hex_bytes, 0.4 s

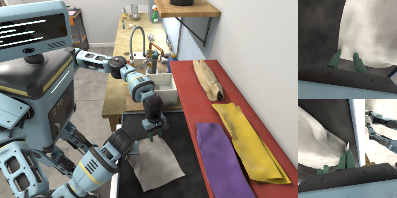R -97 712 419, -2 94 34, -100 -1 -3, 2. L 37 732 518, 8 98 -16, -89 0 -46, 38. Base. Camera 746, 0 67 74, 100 0 0

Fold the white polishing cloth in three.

800800800800800800F627FF8007E8800800800BA9800800800
